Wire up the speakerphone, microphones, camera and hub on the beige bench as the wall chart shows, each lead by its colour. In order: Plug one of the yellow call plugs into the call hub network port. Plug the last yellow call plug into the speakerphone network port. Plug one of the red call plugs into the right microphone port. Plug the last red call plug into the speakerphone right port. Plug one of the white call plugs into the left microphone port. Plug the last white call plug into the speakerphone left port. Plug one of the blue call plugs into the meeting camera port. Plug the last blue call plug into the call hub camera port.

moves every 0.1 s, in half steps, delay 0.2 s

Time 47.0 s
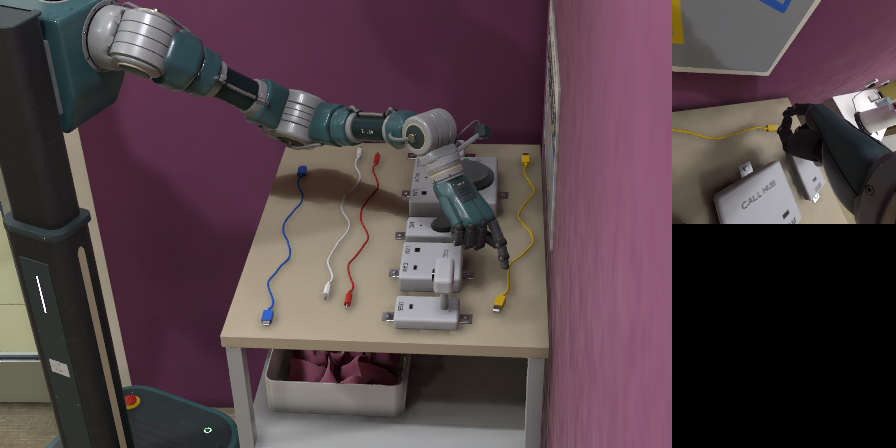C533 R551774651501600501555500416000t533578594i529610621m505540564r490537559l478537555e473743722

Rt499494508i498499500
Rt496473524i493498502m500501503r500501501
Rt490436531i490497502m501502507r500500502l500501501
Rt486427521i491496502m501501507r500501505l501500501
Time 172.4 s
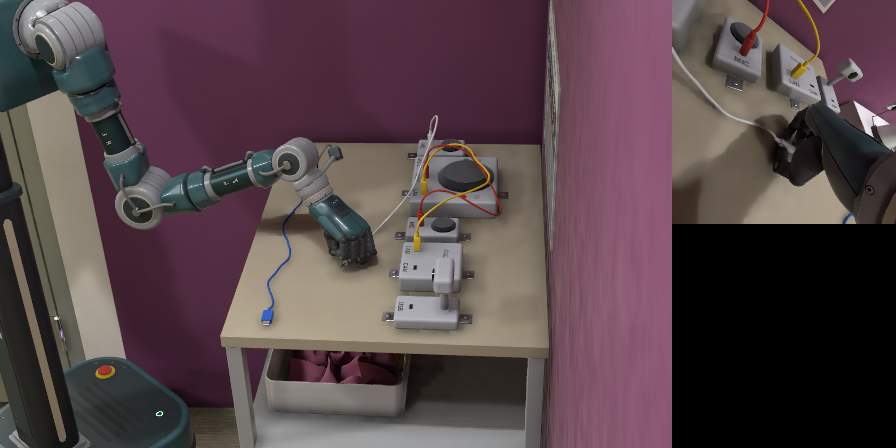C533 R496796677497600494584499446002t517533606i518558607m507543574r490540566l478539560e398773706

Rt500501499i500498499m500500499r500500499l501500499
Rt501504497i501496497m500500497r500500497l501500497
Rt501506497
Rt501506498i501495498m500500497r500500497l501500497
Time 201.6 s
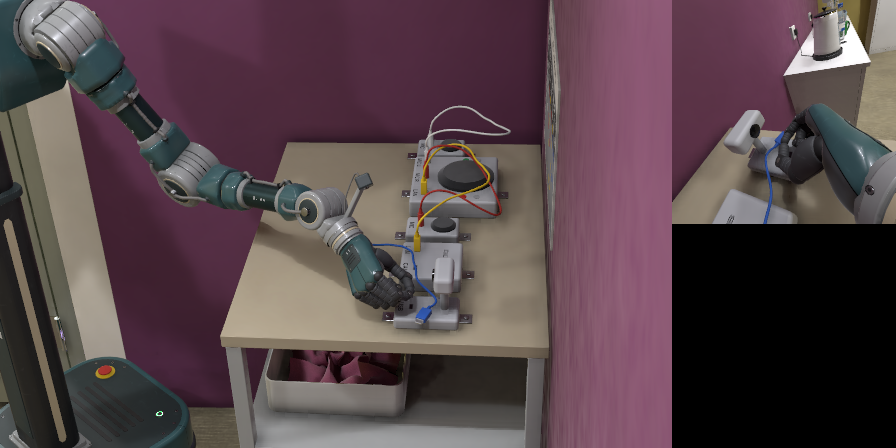C533 R524781632581558490488499401000t517540607i519552609m507543574r490540566l479539560e420764710

R496500501
R494504502498500501500t500502498m500500497r500500497l500500497
R494510502496500499500m500500497l500501498
R496512501494500500500r499501498
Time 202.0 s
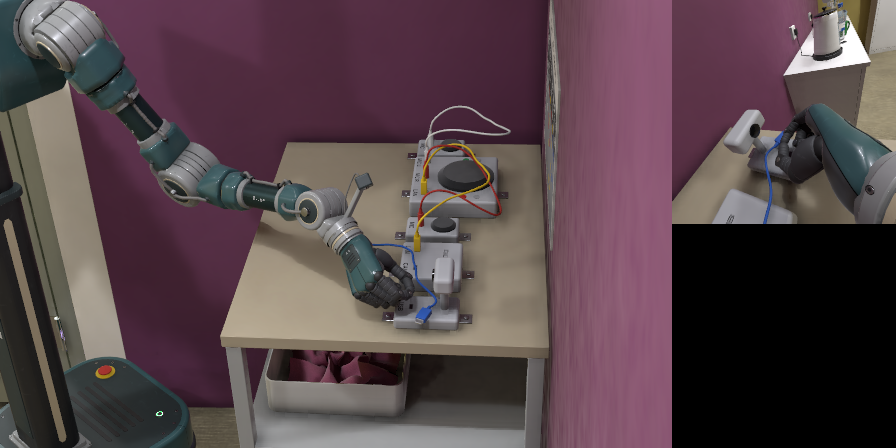C533 R523782632581558489488498401000t518540607i519551608m507543571r490540563l479539557e419764710

R496512499494500500500
R498512501t500502499i500498498
R496510501496500501500
R498504501
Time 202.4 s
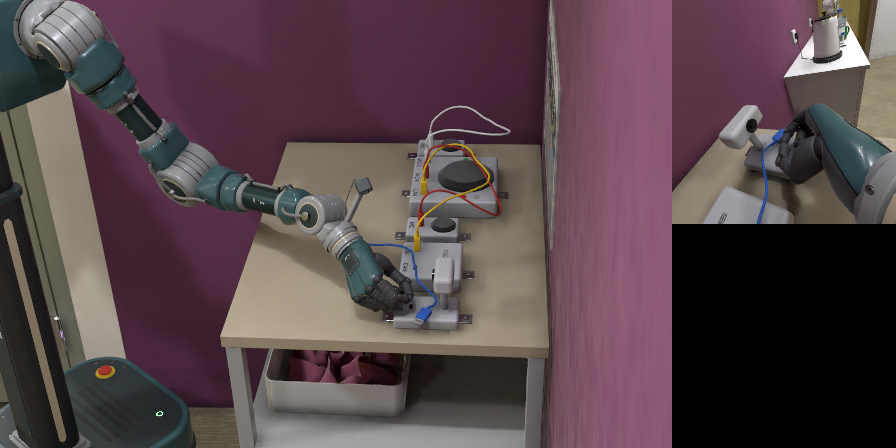C533 R523785632581558487488494401000t518540606i519551608m507543569r490541561l478540555e419765711

hold
hold
Ri500499499
R492492501500498500500t500501499
R482480502497494503500
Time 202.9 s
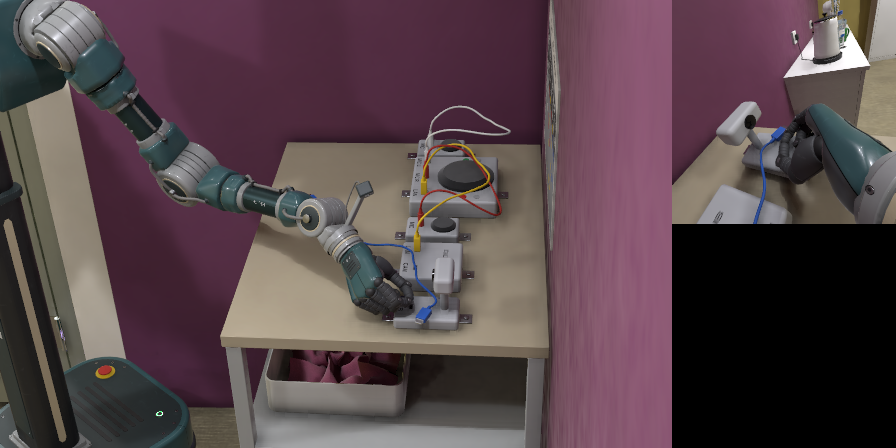C533 R523786632580558486488493401000t517540606i519551608m507543569r490541561l478540555e419764711

R472468505493488509500
R470460510489478518500
R473458514487468524500t500501499i500500499
R478460516484462527500t500494501i499508501m500500502r500500501l501500501
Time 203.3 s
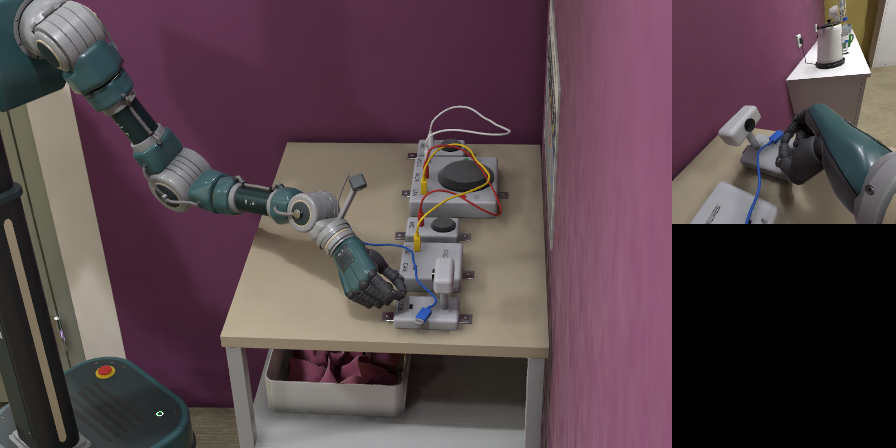C533 R519781633577563491497488401000t517539606i519551608m507543569r490541561l478540555e413768708

R483464519483460529500t499485502i498519501m500501503r501499503l500500502
R486468520483460531500t499481501i497521500m500501504r501498504e469496416
R488472521483460531500t499486501i498515500m500500502r500499503l500500502e475488416
R490474520483460529500t500492500i499507499m500499503e483482419
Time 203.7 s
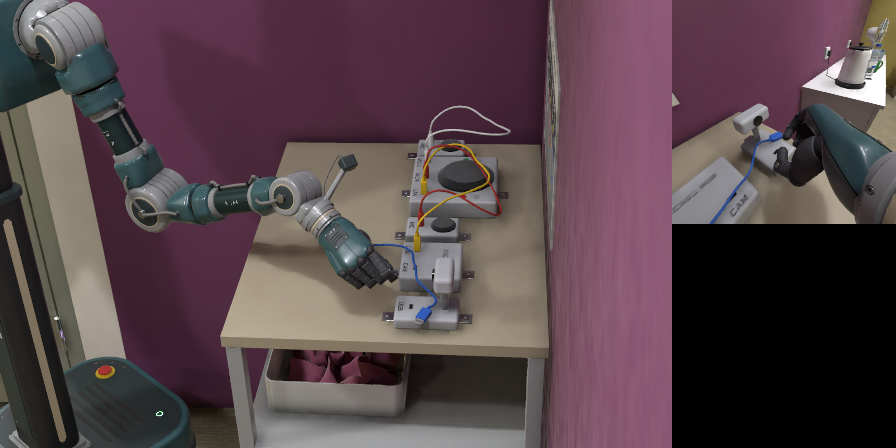C533 R515774638564577501528479406015t517526607i517569608m507544572r490540564l478540557e404769693

R490474520483460529500t500497499i500502500r500501501l501499502e491476425
R492476520483460531500t500500499e498470427
R494478519483462531500i500499500
R496484518483462529500
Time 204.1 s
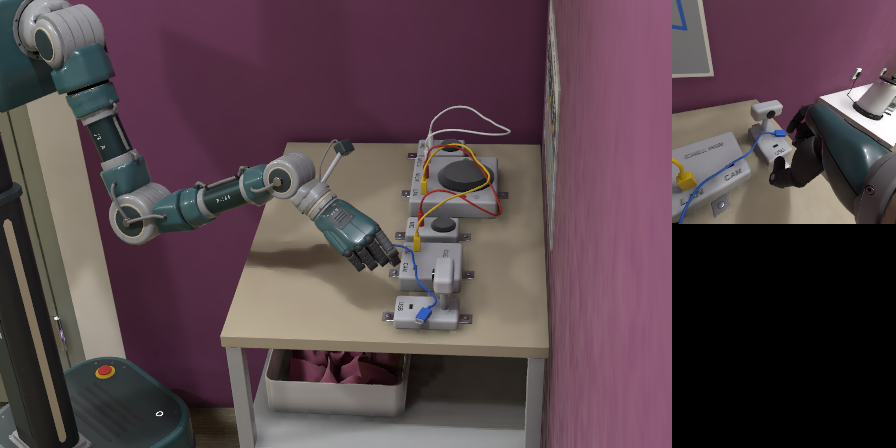C533 R512770642544590506558477422025t516519607i516575608m507543574r490540566l479539559e401765678

R496488520483460529500
R496494520483460531500
R496498518485462529500
R496506514487468524500
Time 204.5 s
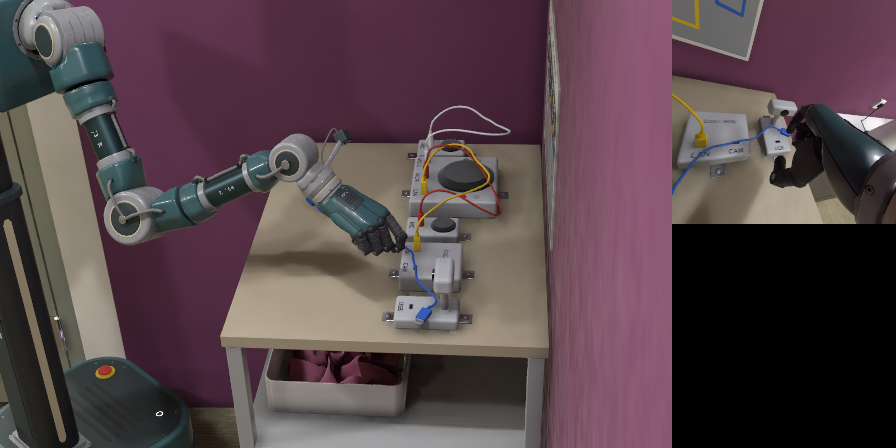C533 R511768646522597503581483444024t516519606i516574608m507543574r490540566l479539559e403758666

R498512511489476518500
R498518507494484513500
R498518505496490508500
hold
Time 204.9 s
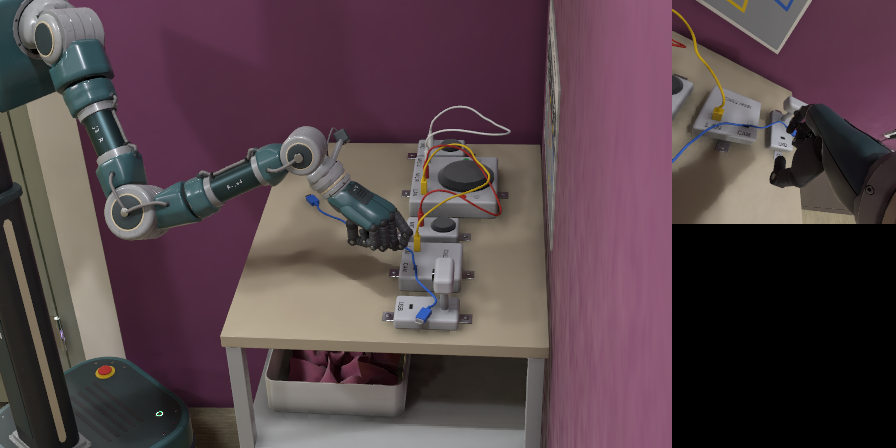C533 R510770648509600498591491460024t516519606i516574608m507543574r490540566l479539559e405754662

R498502501
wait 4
R499498503
hold
R499498503
hold
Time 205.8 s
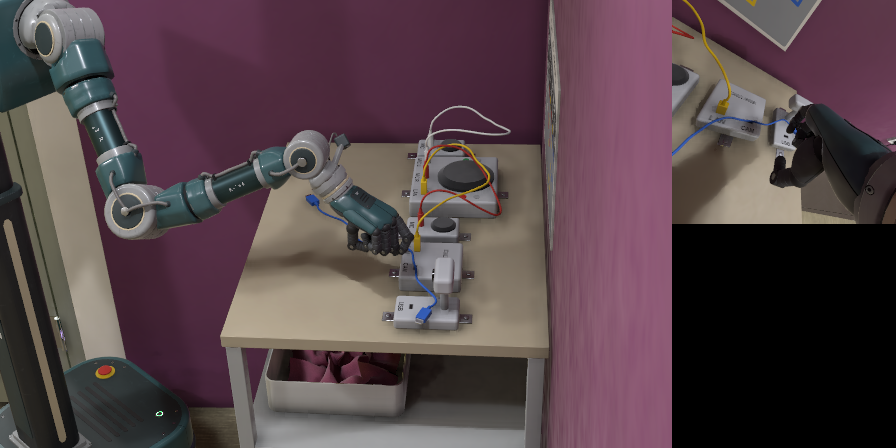C533 R510772648507600497593493463024t516519606i516574608m507543574r490540566l479539559e405753661

hold
Rt502501501i500502501
Rt521512504i499515506m499500511r500499504l500500501
Rt542531499i501540506m497521540r499504528l500499512
Rt547550485i504552496m497570547r494541552l494514536
Rt528560471i510548483m499602516r491593533l484555540
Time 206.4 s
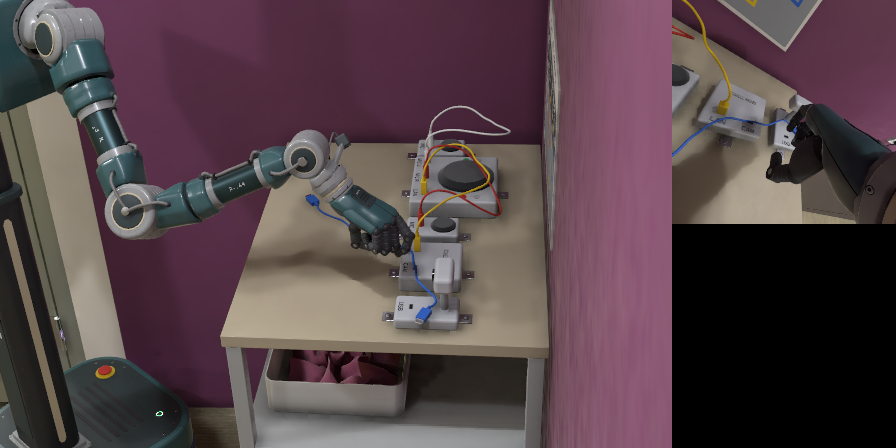C533 R510772648507600497593493463023t540532611i515594615m505545593r491539576l479538563e405753661

Rt498555467i509528484m501580488r492595500l480576515
Rt489534477i506512490r499559478l487561491
Rt491513491i503502498m500508493l495529484
Rt495499505i502496504m500492504r502499501l499509492
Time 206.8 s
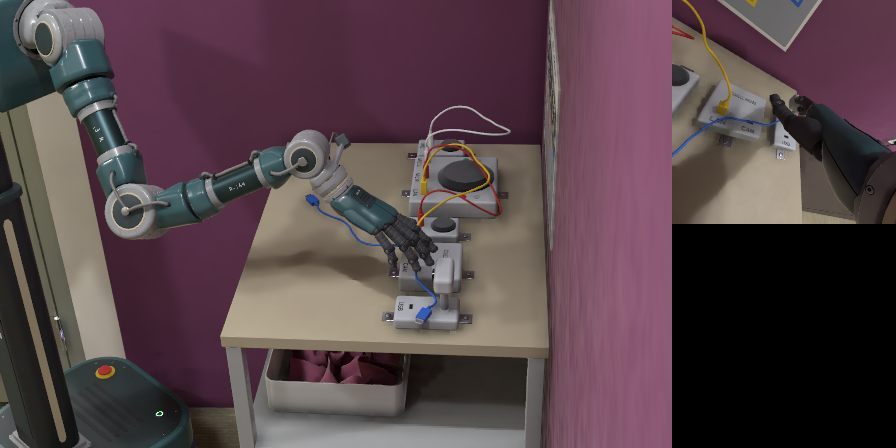C533 R510772648506600497593493463032t567595578i525642598m504642613r481634608l461603600e405753661

Rt493490514i502485513m501436513r503457521l502488508
Rt485484517i503481515m501400481r506409505l511443513
Rt477483514i502480512m501418449r507406457l518421482
Rt480489506i501486507m501466444r505446441l514441455
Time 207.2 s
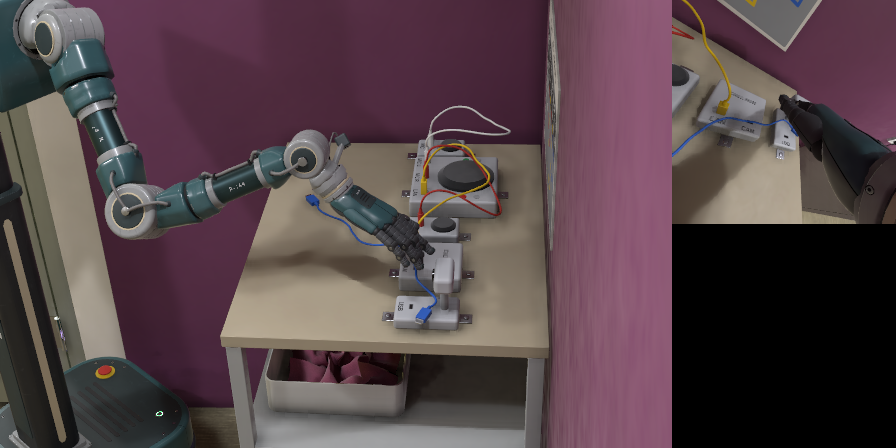C533 R510772648507600497593493463000t553592588i528625614m505574621r486591621l463596602e405753661

Rt489495500i500493502l510479459
Rt497497499i500496501m500500491l503499481
Rt499498500i500502498m500500497r500501494l501501493
R503506501i500503498
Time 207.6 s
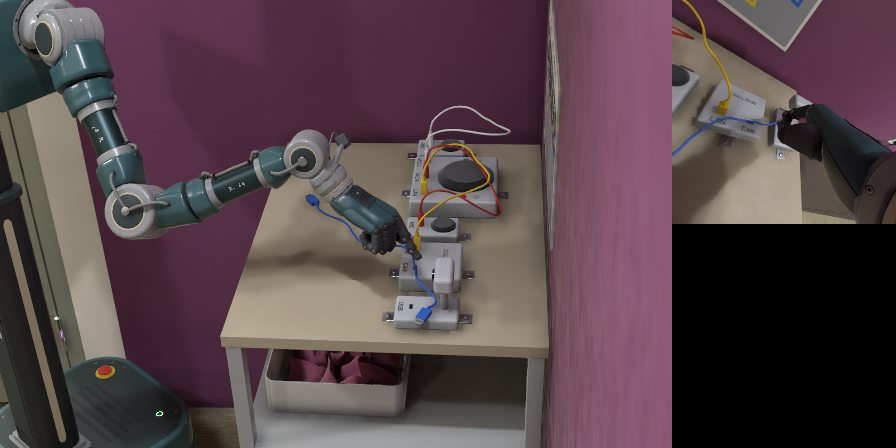C533 R510772648507600497593493463000t534581594i528606624m506540566r490537562l478537558e405753661

R511520501t500499500i501504497
R521538499t500499500i501504497
R527556497i501504497
R527564497i500504497
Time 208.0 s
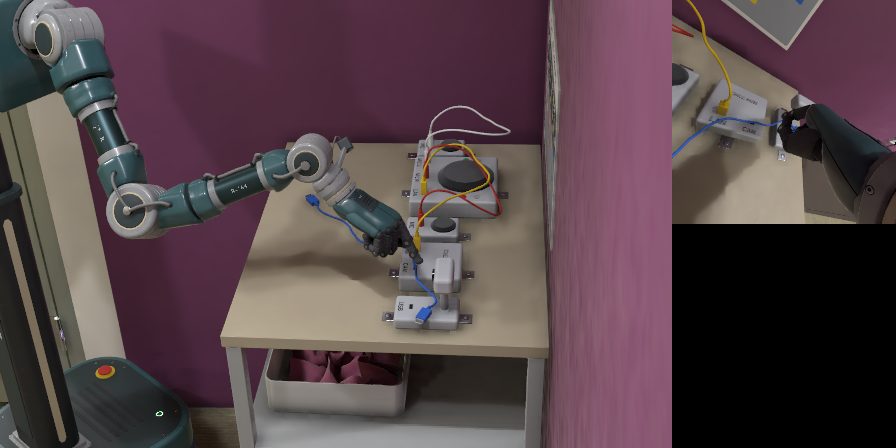C533 R512775648507600497593493463000t533579595i528606624m506540564r490538558l478538554e406753662

R520560497i500504497
R513548500i500504497
R506534500i501504497
R498522501i501504497
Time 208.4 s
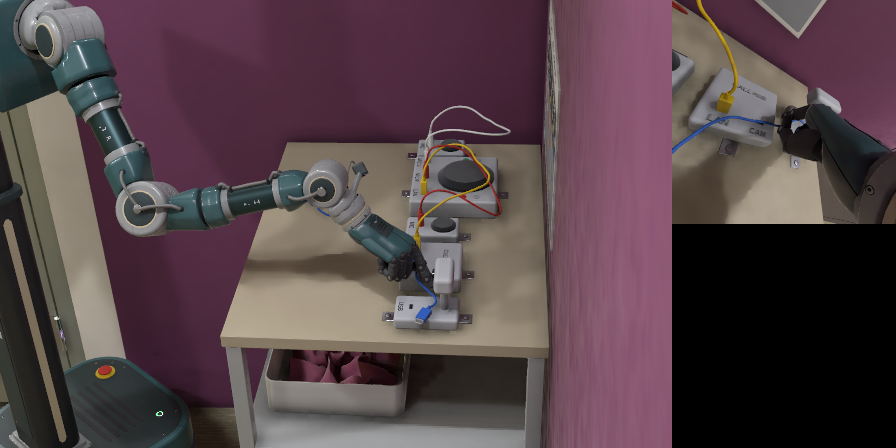C533 R517788647506600497593493463000t533578595i528606624m506540564r490538558l478538554e409754664

R485510501i501504497
R470506504
R455504505t499498502
R445504506t499497502i500503498
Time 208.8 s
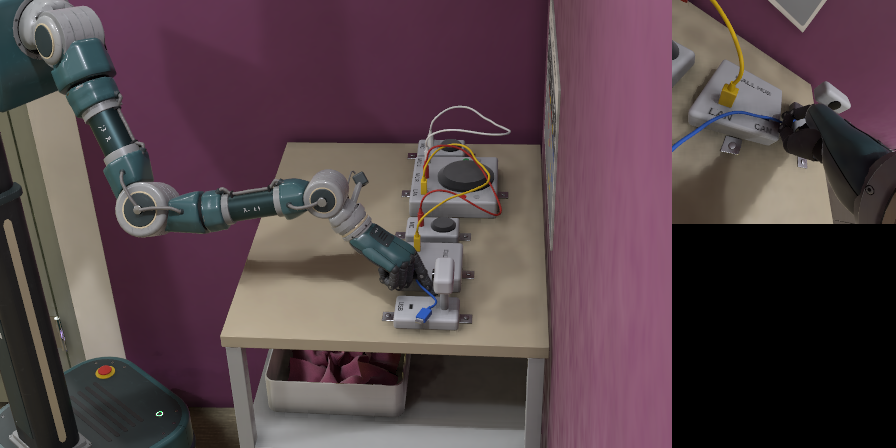C533 R516791648507600497592492463000t533580593i528606624m506540564r490538558l478538554e407756666

R441504508t499497503i500503498
R441502508i501504498
R441502508t500499501i501504497e446510491
R441502506t501500500i501504497
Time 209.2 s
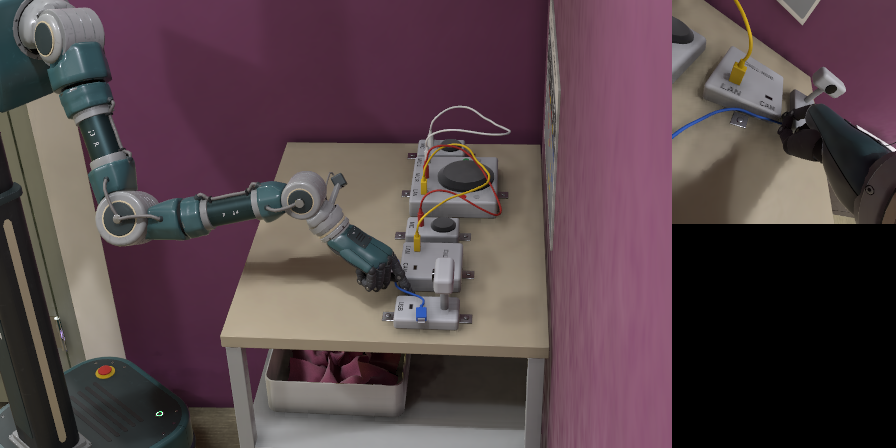C533 R505792649507600497592492463000t532577595i528606624m506540564r490538558l478538554e396760665

R441502506t501501499i500504497
R441502506i500504497
R441502506i500504497
R442502505i501504497
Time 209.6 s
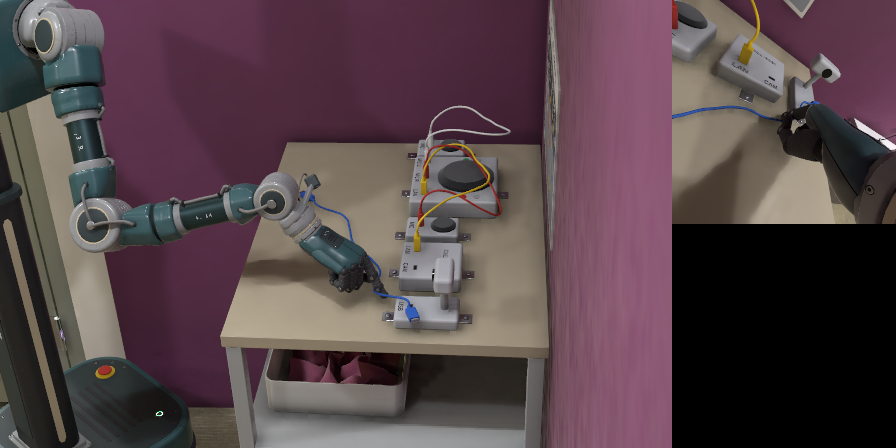C533 R494793650507600497592492463000t533578595i528606624m506540564r490538558l478538554e387761664

R442500503i501504497
R442502503i501504497
R442502503
R444502504
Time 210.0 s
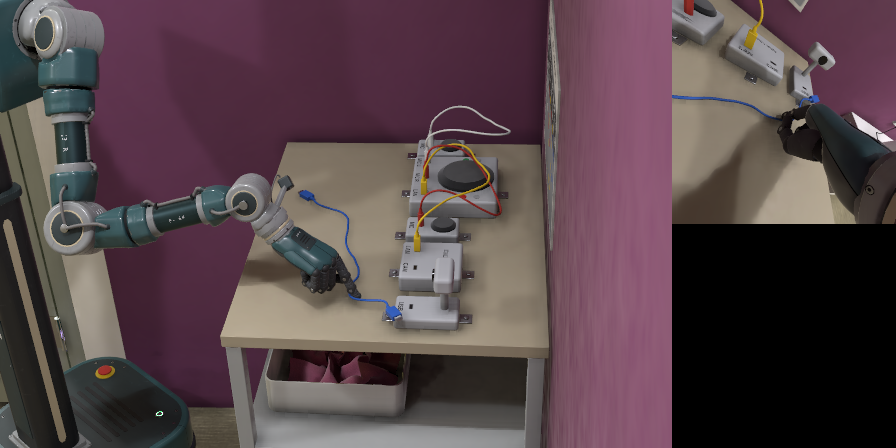C533 R481793650507600497592493463000t533578594i528606624m506540564r490538558l478538554e373763665

R451500504i500504497
R459500504i500504497
R466500501i500504497
R477500502i501503497
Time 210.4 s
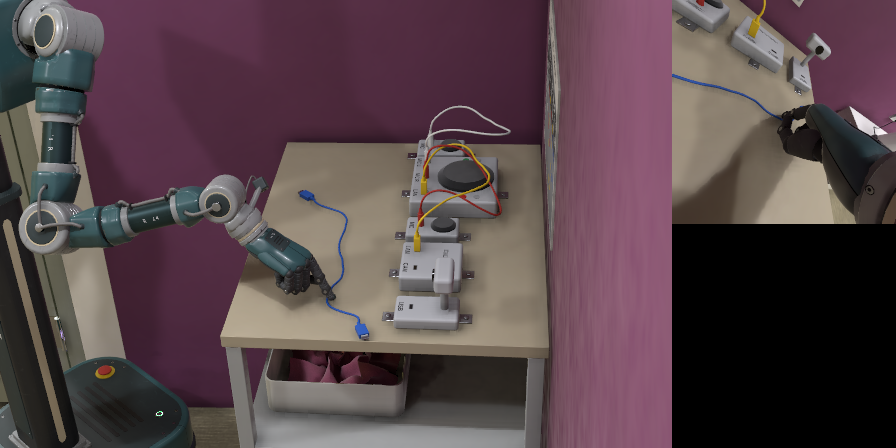C533 R471794651507600497592493463000t533578594i528607624m506540564r490538558l478538554e365763666

R488500502i501504497
Ri500499499
Ri500501499
hold
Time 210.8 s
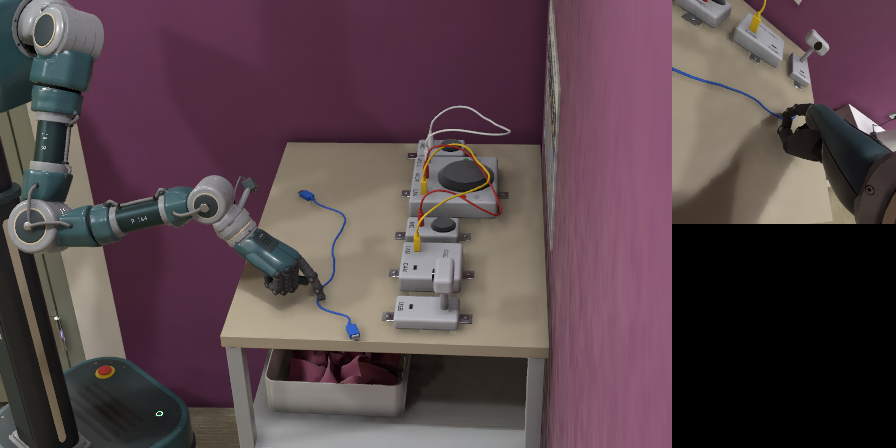C533 R467794651507600497593493463000t533578594i529609622m506540564r490538558l478538554e359762667

hold
hold
R501500502
hold
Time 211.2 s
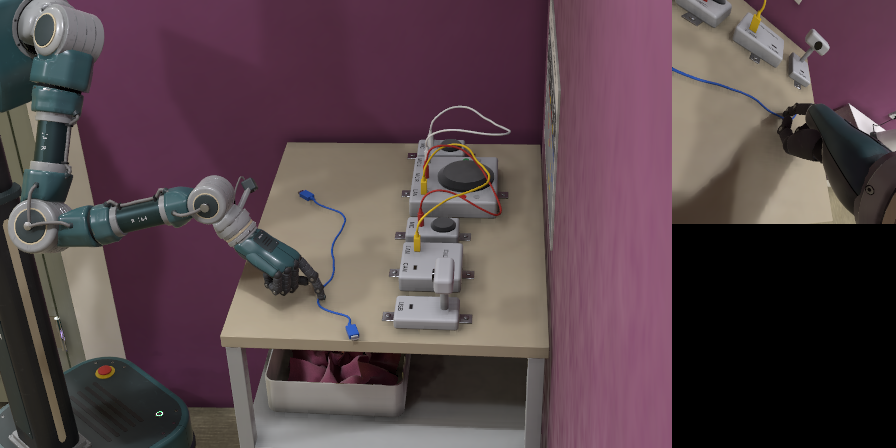C533 R467794651507600498593493463000t533578594i529610621m506540564r490538558l478538554e360762667

hold
hold
R503484503
R507468502
R509448497
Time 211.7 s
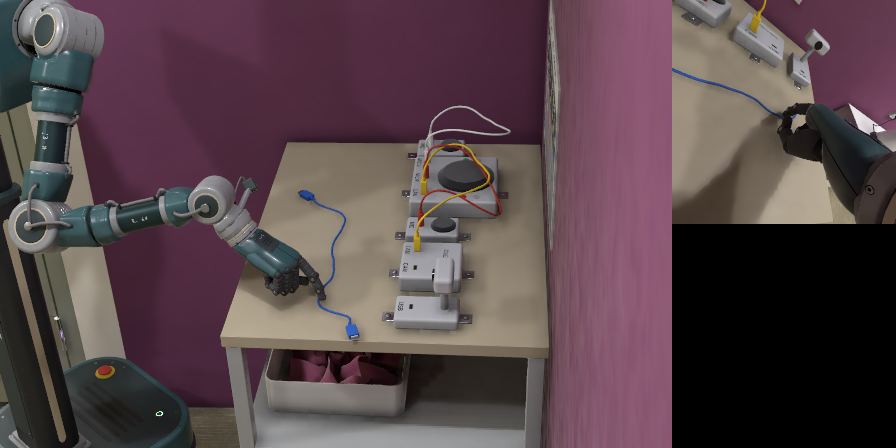C533 R468794651507600498593493463000t533578594i529610621m506540564r490538558l478538554e360762667

R507436489
R505432479
R505440473
R504462480
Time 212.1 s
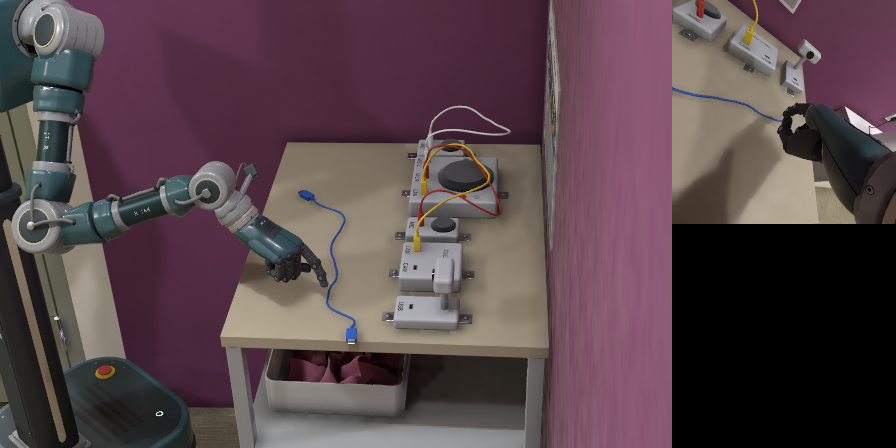C533 R469783649507600497593493463000t533578594i529610621m506540564r490538558l478538554e364759661

hold
hold
hold
Rt500498502i499500500
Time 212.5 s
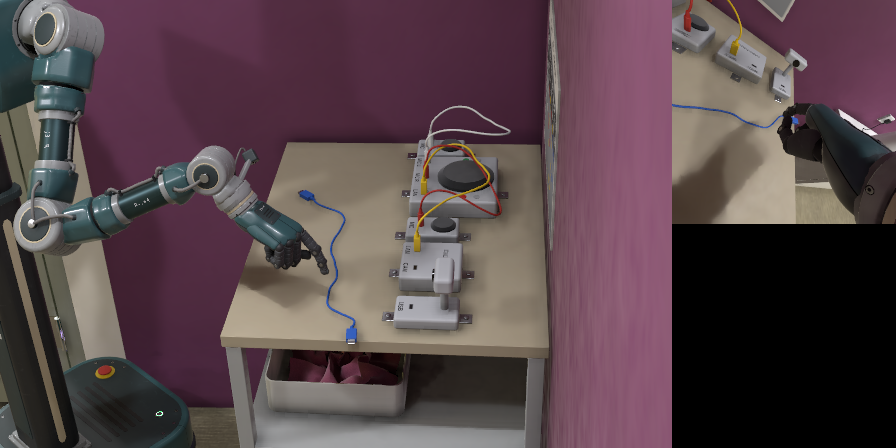C533 R470776646507600497593493463000t533578594i529610621m506540564r490538558l478538554e365758659

Rt499485515i496499501m500501501r500500501
Rt493456530i491498502m500501505r500500502l500500501
Rt487430528i491497503m500502507r500501505l500501503
Rt486430513i492496502m501501506l501500503
Rt489453499i495497501m501502505r500502504l501501504
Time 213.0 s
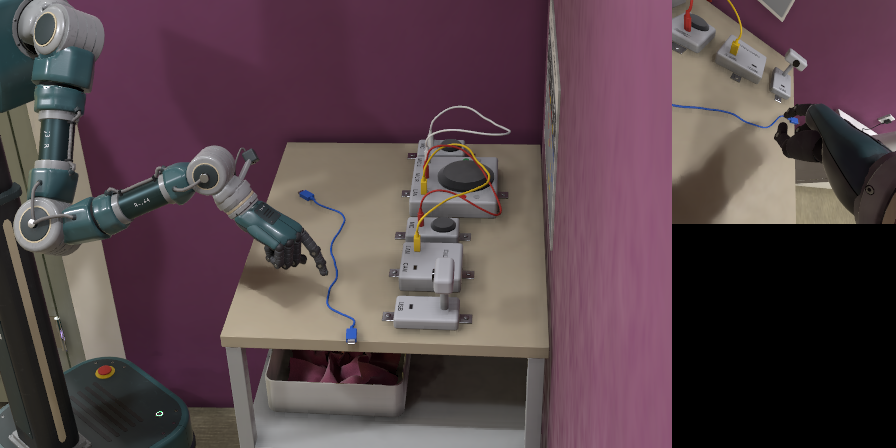C533 R470776646507600497593493463010t529550619i522609622m506541567r490538560l478538555e365758659

Rt494477495r500501502l501500502
hold
Rr500501501l500501501
R502494499498498501500t499509501i499495501r500501502
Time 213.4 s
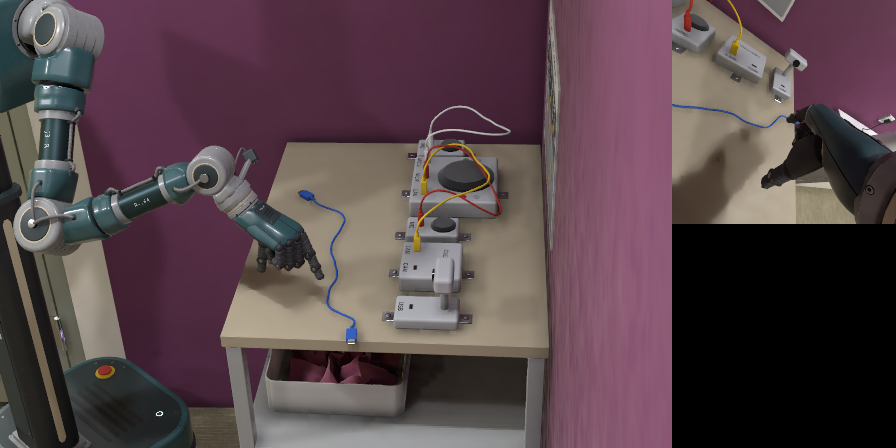C533 R470777646507600497593493463069t516490624i516606624m507543573r490539565l479538559e365758659

R509488495492492501500t500515502i500489502
R519486487486486503500t500515498i500488501
R531486479479478505500t500512491i500487495
R543490470472474505500t500512484i500489489
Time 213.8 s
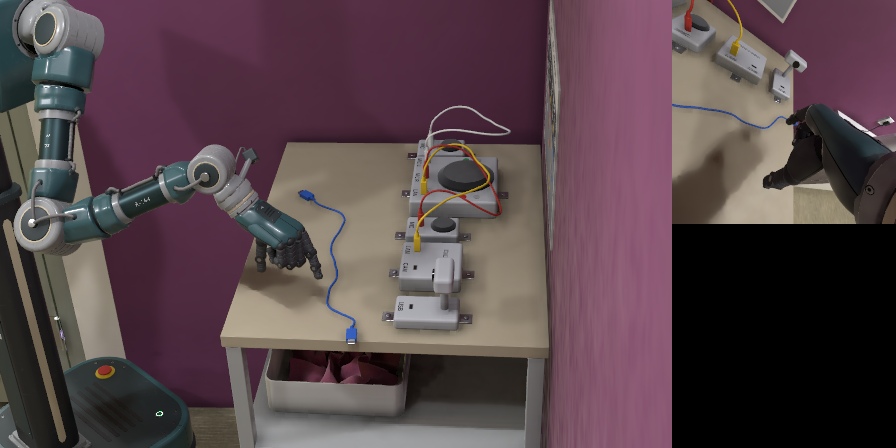C533 R471775644506600494594492467055t515500625i515597625m507543574r491540566l479539560e367756656

R550494466470470506500t501509486i501488483
R553498463468470507500t501511491i501490488
R554500460468468505500t501510496i501490494
R554508460468468505500t500501499i500499500r500500499
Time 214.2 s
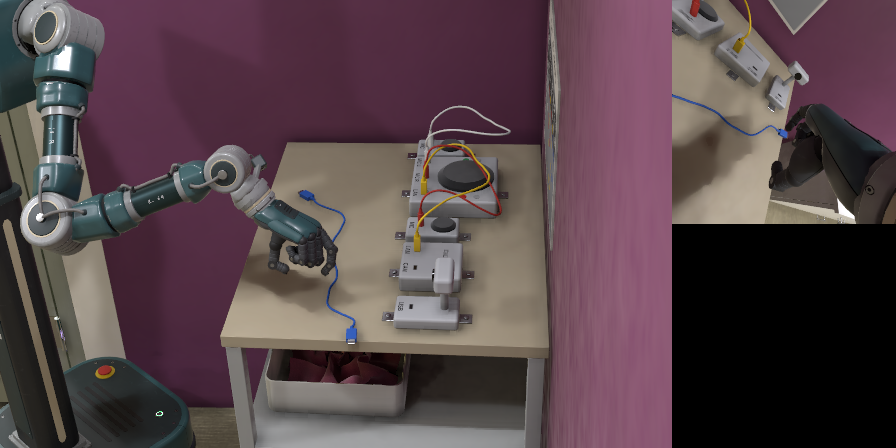C533 R480774637505597477599492487031t516515609i516579611m507543574r491540566l479539560e375748648

R553514463468468507500t500509497i501491496m500501498r500500497l500500498
R546520467470472506500t500501500i501496500m499501501r499500500l500500499
R536526475474476505500t500501500i500497500
R524530483480482503500i500500501r500500501l500500501
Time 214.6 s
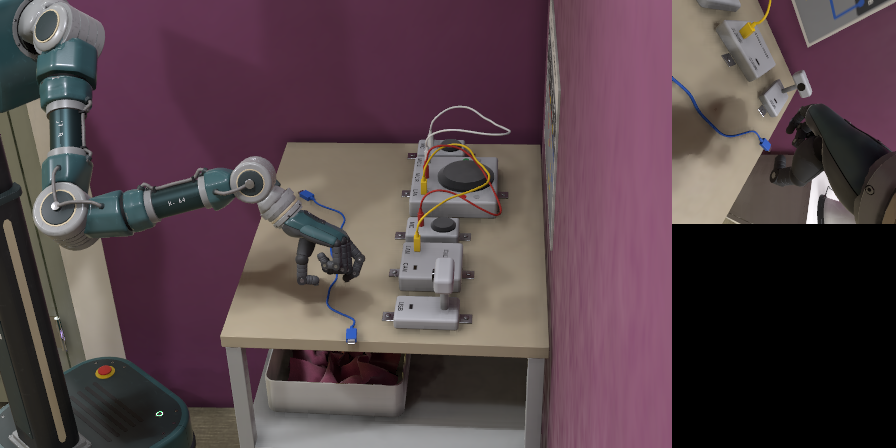C533 R492776628508590457599496511017t516524605i517570606m507544573r490540565l479539559e383741643

R514528491487488500500t500507498i501492497m500500498r500500498l500500499
R505524496t500501500i500501500m501500500r500500501l500500501
Ri500502501m500500501r500500501
Rm500500501
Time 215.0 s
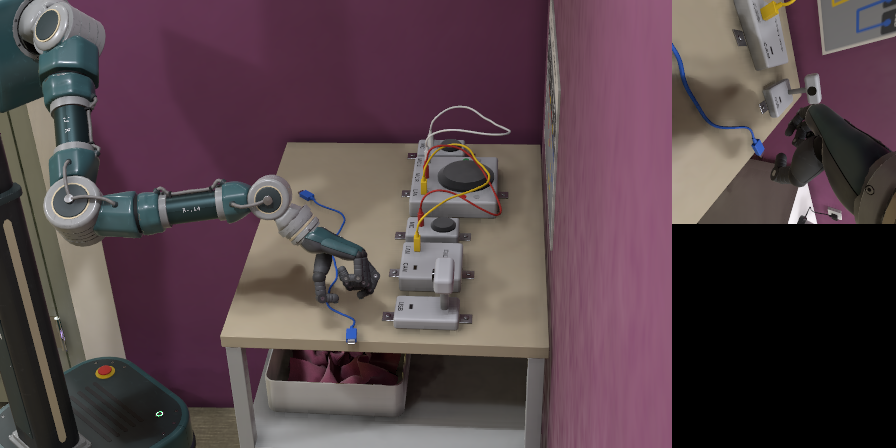C533 R497781624512584447598500522013t517527605i518565606m506544573r490540565l478539559e385740642

hold
hold
R499510498500502500500
R500524494500506500500
R501534489500516500500
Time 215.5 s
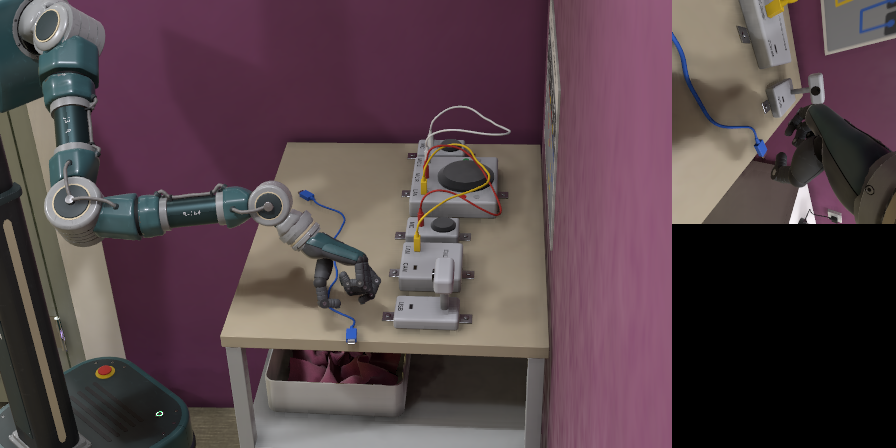C533 R497782624512584447598500522017t516525606i517569608m506544574r490540566l478539560e385741643

R501534491500522500500
R500532494500526500500
R501528497500526500500
R499528498500520500500
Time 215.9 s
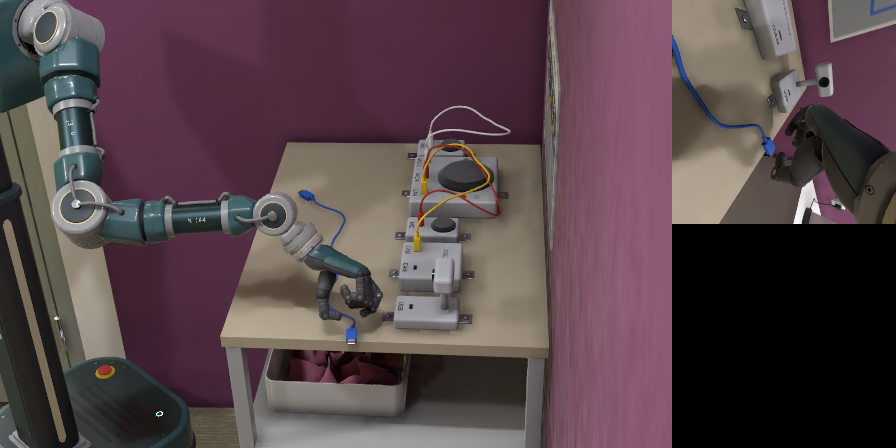C533 R497789621507584446599500513017t516524606i517569608m506544574r490540566l478539560e387744646

R500526500500512500500
R498522501
R498514501
R498506501
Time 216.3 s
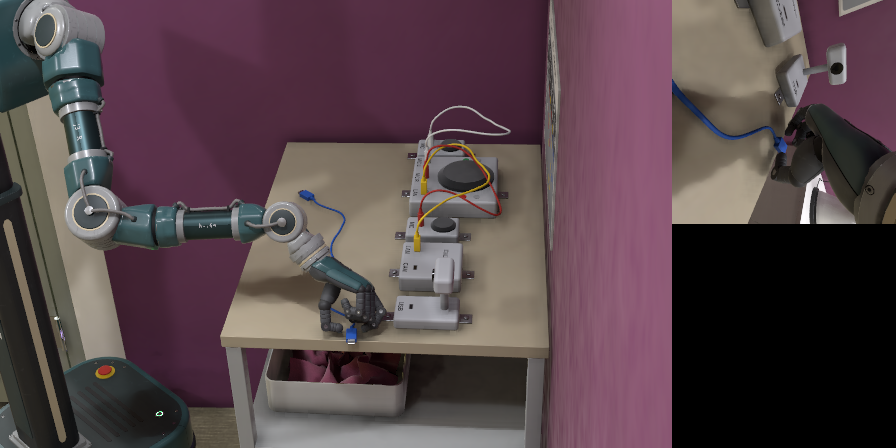C533 R497795621499584446600500498017t516524606i517569608m506544574r490540566l478539560e390750651

R498506501i499501501
hold
hold
R498502501i500502501
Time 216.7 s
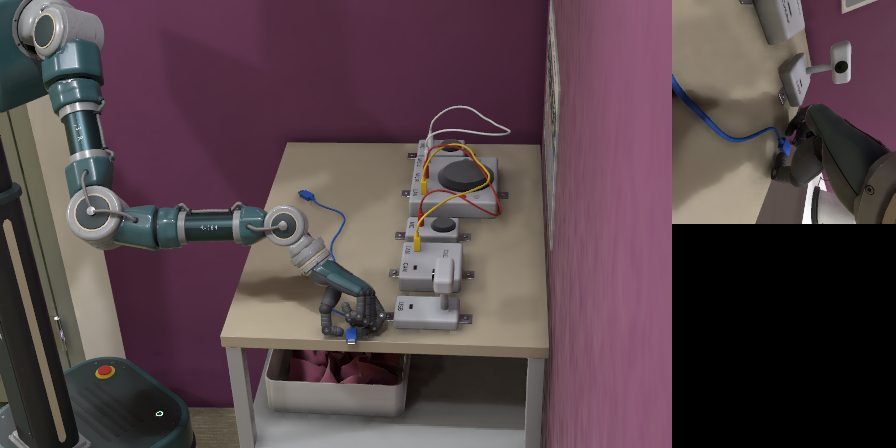C533 R497796620499584446600499498017t516524606i517569607m506544574r490540566l478539560e391750651

Rt501502500i500499501
R498500501t501505500i500496501
hold
Ri501496500
Rt500502500i500495500
hold
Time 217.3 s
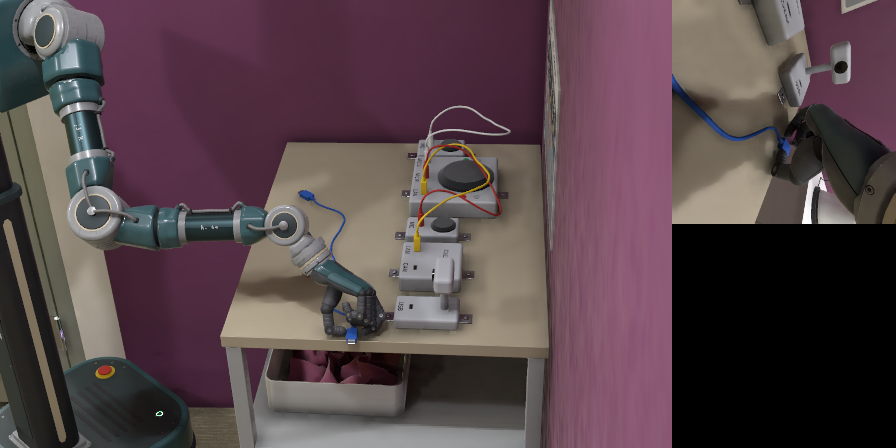C533 R497796620499584446600500498011t517529606i517566607m506544574r490540566l478539560e391750651

Rt500502500i500496500
Rt500503500i500496500
Rt500502500i500500501
Rt500500499i500499499r500500499l501500499
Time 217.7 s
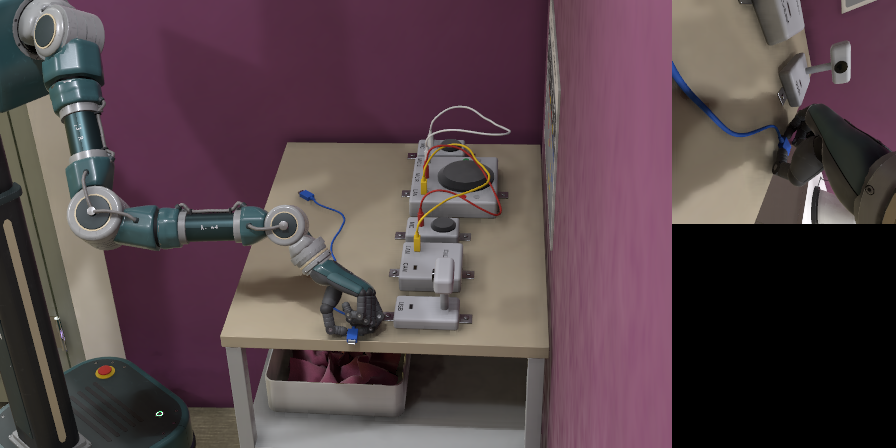C533 R497796620499584446600500498007t517531606i518562607m506544574r490540566l478539560e391750651

Rt501502498i501496498m500500497r500500497l501500498
Rt501504498i501494498l501500497
Rm500500497r500500497
Rt501505498i501494498m500500497r500500497l501500497
Rm500500497r500500497
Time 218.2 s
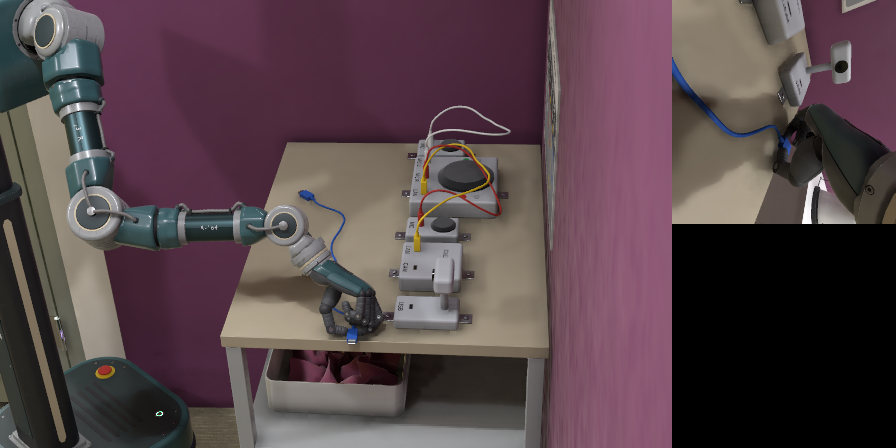C533 R497796620499584446600500498006t517532606i518561607m506544571r490540563l479539557e391750651

Rm500500497r500500497l500500498
Rm500500497r500500497l500500498
R499500503t501507497i501492497m500500497l500500498
R499486503503504497500t502514493i503485493r500501499l500501498
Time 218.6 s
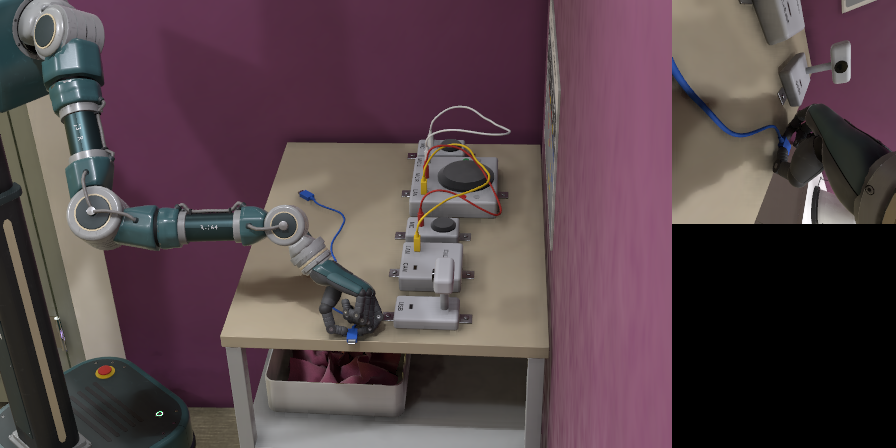C533 R497796620499584446600500498005t518532606i518561607m506544567r490540560l479539555e391750651

R499470503507510491500t502521488i504480488m500501498r500501499e497498497
R500460506515518482500t502519489i502482488m500501498r500501499l500501499
R501462508521524476500t502516492i499485491m500501498r500501498l500501499
R501466510524528471500t503512495i501488494m500501498l500501498
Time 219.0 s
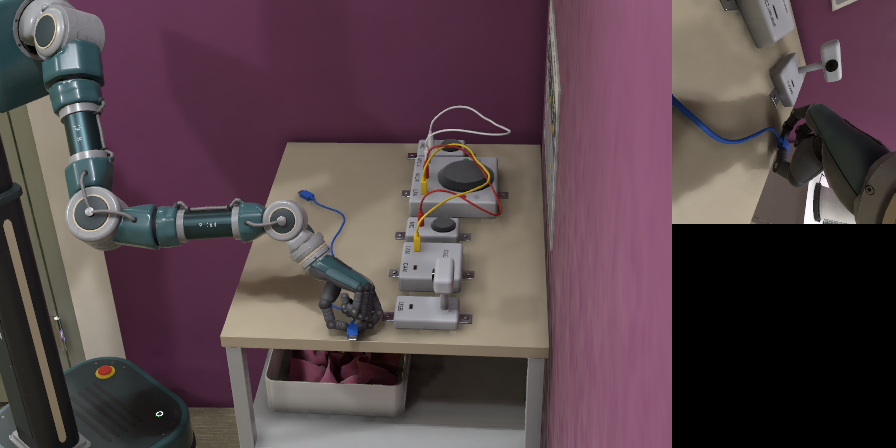C533 R497791621501587451599494491005t516532606i520560608m506545564r490541558l479541552e390750651

R503470509525530468500t502511495i501489495r499501498
R504474511527532467500t502512494i501488494r499501499l500501499
R505476513529534467500t501511494i501489494r499502499
R503480514527534467500t502511494
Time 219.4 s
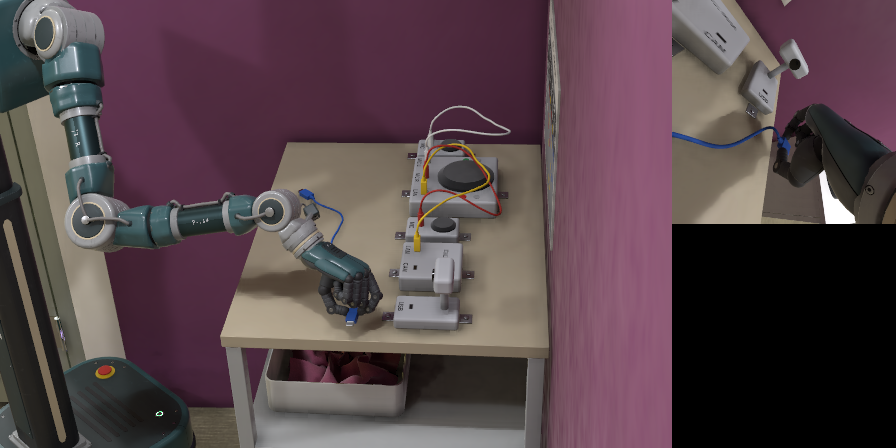C533 R498785623512594467592477467006t517532607i518560608m506546562r490542556l478542550e388757659

R505482513527532467500r500501500
R505484513527532467500
R505486513527532467500
R505488515527532467500
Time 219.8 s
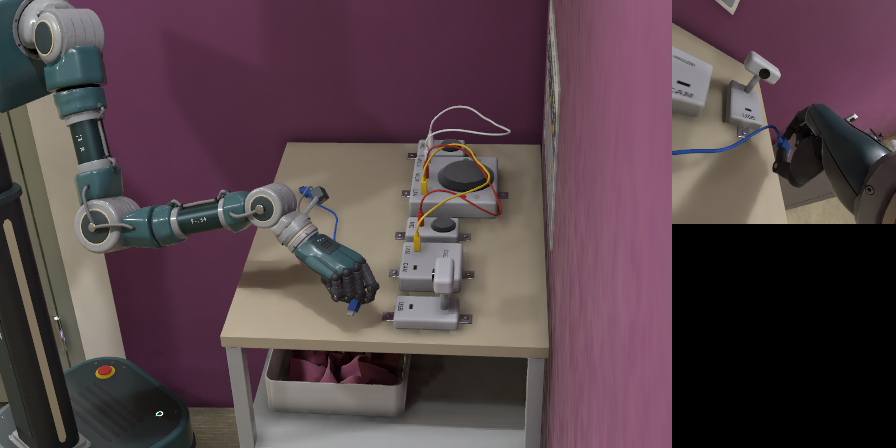C533 R500781626528594482574467441006t518532607i518560608m506546562r490543556l478542550e390765671

R505490515527532467500
R507490514527532467500
R507492514527532467500
R507494514527534467500
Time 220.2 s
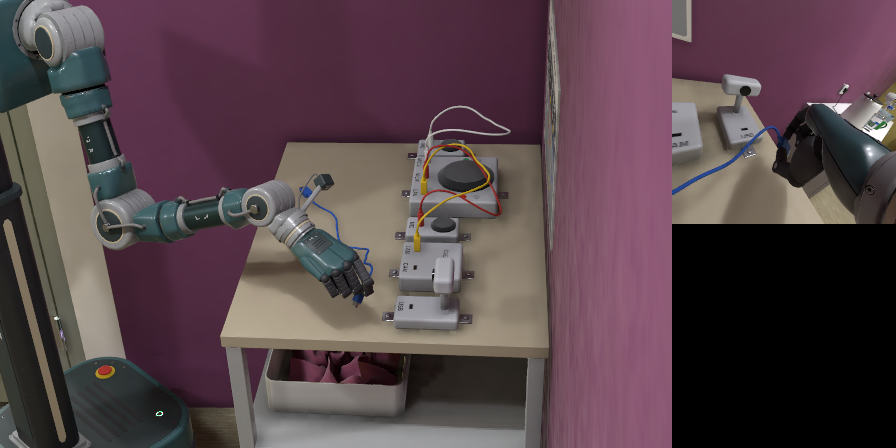C533 R502779629547588492550466420006t518532607i518560608m506546562r490543556l478542550e394770685

R507496514527534467500e534506573
R507498514527532467500e536500572
R509500514527532467500e541494575
R512504515527532467500
